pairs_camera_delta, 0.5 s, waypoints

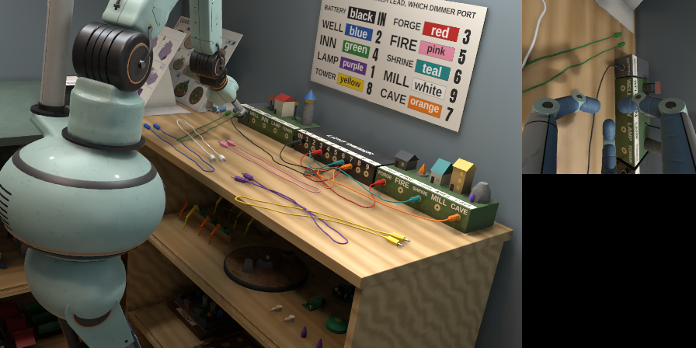R -90 -200 1830, 20 36 91, 93 -37 -6, 27, tips 0 -21 133, 19 10 133, -19 11 133. Base. Camera 539, 11 -93 -34

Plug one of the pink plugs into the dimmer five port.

position x=+23 y=+34 z=-67 rotation rx=-6.1 ry=-30.6 rz=-10.0 grip=+1 thumb thumb_x=+0 thumb_y=+0 thumb_z=+0 index index_x=+0 index_y=+0 index_z=+0 middle middle_x=+0 middle_y=+0 middle_z=+0
